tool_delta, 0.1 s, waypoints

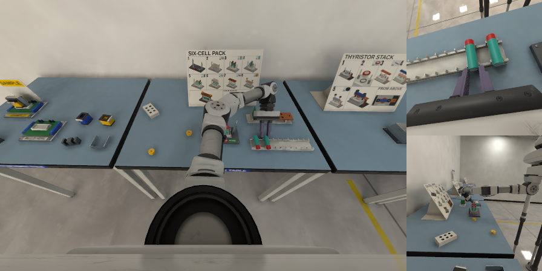R 313 563 427, -1 70 -72, -100 0 2, 21. Base. Head 0 53. Camera 1408, 0 80 60, 100 0 0

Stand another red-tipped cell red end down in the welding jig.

R501500499500499501479 B500500500 E500499
